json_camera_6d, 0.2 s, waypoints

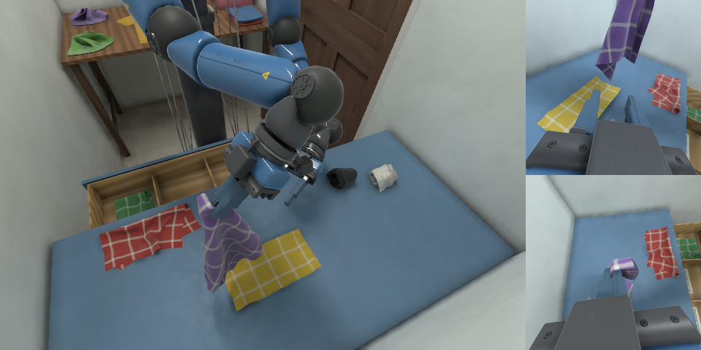R -70 55 416, -62 71 33, -52 -69 51, 2. L 43 50 643, -60 76 -25, -78 -50 36, 41. Base. Camera 1444, 2 -61 -79
{"right": {"position": [-0.070, 0.055, 0.416], "rotation": [-0.588, -0.141, -0.796, -0.520, -0.688, 0.506], "gripper": 0.002}, "left": {"position": [0.043, 0.050, 0.643], "rotation": [-0.150, -0.417, -0.897, -0.783, -0.503, 0.365], "gripper": 0.041}, "base": [0.000, 0.000, 0.000]}

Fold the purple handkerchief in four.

{"right": {"position": [-0.070, 0.054, 0.416], "rotation": [-0.588, -0.141, -0.796, -0.520, -0.688, 0.506], "gripper": 0.005}, "left": {"position": [0.043, 0.050, 0.643], "rotation": [-0.150, -0.417, -0.897, -0.783, -0.503, 0.365], "gripper": 0.041}, "base": [0.000, 0.000, 0.000]}
